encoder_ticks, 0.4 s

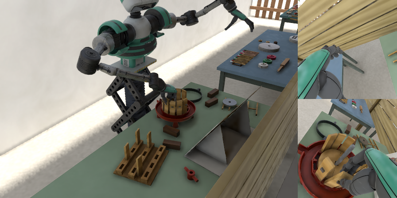R joints 95 71 -118 121 114 -34 -47, 345 -137 923, -8 12 -99, 24 97 10, 5, tips 15 35 125, 25 55 126, 7 56 125, -10 43 56, -22 42 51. L joints 56 76 -23 101 64 -92 33, 485 457 1193, -1 0 -100, -94 -34 1, 96, tips 15 32 111, 21 -125 111, 4 -125 113, -12 -126 108, -30 -122 88. Torso joints 325. Base. Camera 1064 -1177 1695, -54 66 -52, 78 62 -3
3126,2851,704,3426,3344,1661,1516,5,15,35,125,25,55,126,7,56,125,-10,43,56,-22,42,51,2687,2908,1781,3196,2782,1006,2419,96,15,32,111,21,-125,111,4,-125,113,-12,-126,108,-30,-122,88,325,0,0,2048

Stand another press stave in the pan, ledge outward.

3160,2842,666,3474,3186,1679,1654,0,19,62,113,21,40,120,5,44,119,-10,43,56,-21,42,51,2688,2907,1781,3197,2781,1005,2420,96,15,32,111,21,-125,112,4,-125,112,-12,-127,109,-30,-122,88,325,0,0,2048
